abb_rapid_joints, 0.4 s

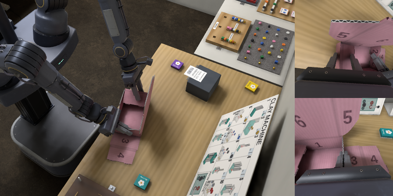R joints -14 68 -7 99 1 -34 -17, 607 -30 809, 74 28 -61, 35 -94 0, 2. L joints -10 51 -12 106 19 -2 2, 550 131 837, 45 -18 -88, 28 -90 33, 41. Torso joints 542. Base. Camera 979 -473 1896, -31 47 -83, 84 54 0
T_ROB_R: MoveAbsJ [-13.8,67.9,-7.3,99.2,1.2,-34.3,-16.9], vmax, fine, tool0;
T_ROB_R: g_MoveTo 2.3;
T_ROB_L: MoveAbsJ [-10.2,50.6,-11.7,105.6,18.5,-1.8,2.4], vmax, fine, tool0;
T_ROB_L: g_MoveTo 41.4;
Set_torso [541.5];
Set_base [0.0,0.0,0.0];

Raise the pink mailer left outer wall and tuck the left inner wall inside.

T_ROB_R: MoveAbsJ [-13.4,68.3,-7.1,99.0,0.5,-34.3,-16.8], vmax, fine, tool0;
T_ROB_R: g_MoveTo 0.0;
T_ROB_L: MoveAbsJ [-31.8,61.4,-29.7,108.3,30.2,-16.0,6.4], vmax, fine, tool0;
T_ROB_L: g_MoveTo 35.6;
Set_torso [543.5];
Set_base [-0.1,0.0,0.0];
